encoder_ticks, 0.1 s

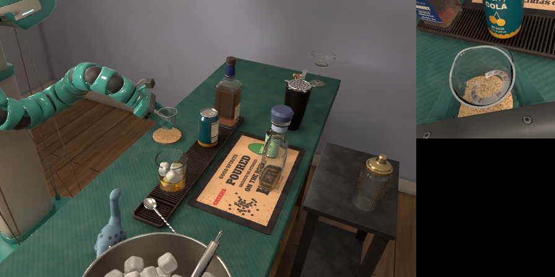R joints -17 12 -37 31 -61 -31 -42, 668 107 80, 70 38 -61, 48 -87 1, 56. Torso joints 603. Camera 1197 -767 722, -33 75 -58, 90 43 4
1850,2189,1630,2405,1356,1698,1575,56,603

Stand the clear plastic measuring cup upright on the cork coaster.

1829,2175,1631,2405,1364,1712,1588,52,603
